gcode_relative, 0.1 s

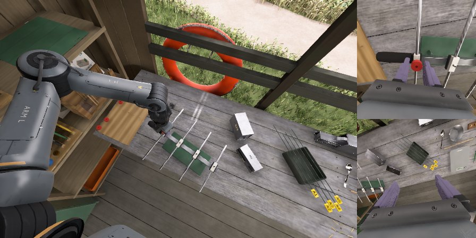R 538 -525 488, 2 1 -100, -10 -100 -1, 94. L 425 198 124, 0 0 -100, -33 -94 0, 36. Base. Camera 217 25 796, 40 18 -90, 40 -91 0

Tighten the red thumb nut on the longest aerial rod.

T2 G91 G1 X0.2 Y-0.8 Z0.9 A-0.1 B0.0 C11.7 S36.4
